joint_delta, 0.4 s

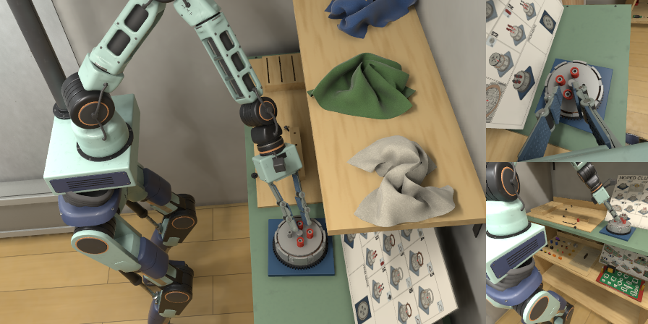R joints -21 41 -41 120 -51 9 -72, 501 -262 947, 24 -58 -78, -92 -39 1, 23. Torso joints 399. Base. Camera 417 -1016 2109, -2 63 -77, 99 -8 -9

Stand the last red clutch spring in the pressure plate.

R549504531466502510476500 B489516500
